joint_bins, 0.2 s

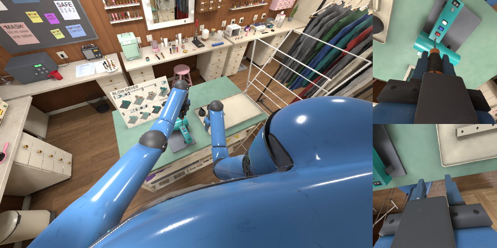R joints 23 8 105 0 -113 -23, 441 -370 122, 0 0 -100, 0 -100 0, 42. L joints -42 57 40 0 -97 -118, 558 -215 222, 0 1 -100, -34 94 1, 30. Torso joints 827. Base. Camera 94 -30 860, 50 -23 -83, -42 -91 0

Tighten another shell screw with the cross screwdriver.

128 128 128 128 128 128 115 128 126 133 128 126 43 1 128 128 128 128
